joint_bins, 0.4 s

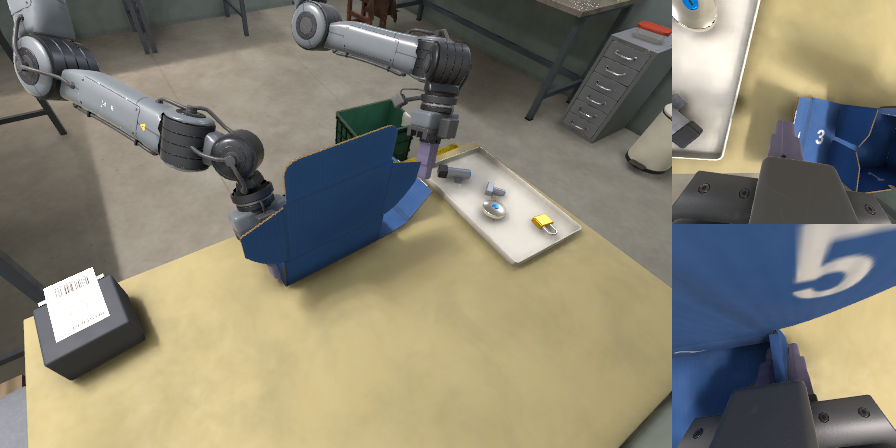R joints 32 13 -42 71 -22 -60 60, 639 -100 27, 52 2 -85, 4 -100 0, 12. L joints 26 -8 32 78 -55 -85 32, 603 251 77, 34 -29 -90, 4 -95 32, 0. Torso joints 488. Base. Camera 974 -210 555, -54 36 -76, 52 86 4

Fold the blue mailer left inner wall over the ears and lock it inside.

128 128 128 128 128 128 128 8 122 148 103 120 139 135 125 0 128 128 128 128
